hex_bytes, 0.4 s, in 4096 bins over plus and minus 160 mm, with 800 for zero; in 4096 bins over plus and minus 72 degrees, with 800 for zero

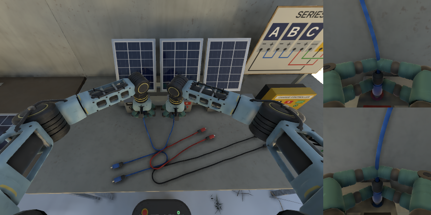R 60 553 396, -1 100 9, -100 -1 -2, 0, tips 19 -4 105, 19 5 106, -19 12 107, -19 -12 107. L -89 552 393, 0 100 2, -100 0 -4, 0, tips 18 5 106, 19 -6 106, -19 -11 107, -19 13 107. Base. Head 0 51. Camera 1460, 0 78 63, 100 0 0

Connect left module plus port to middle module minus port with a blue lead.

77A8087FB8007FC800FFA8008008008008008008008008008008008007757F97F1800800800FFF8008008008008008008008008008008008007F77FF800800800
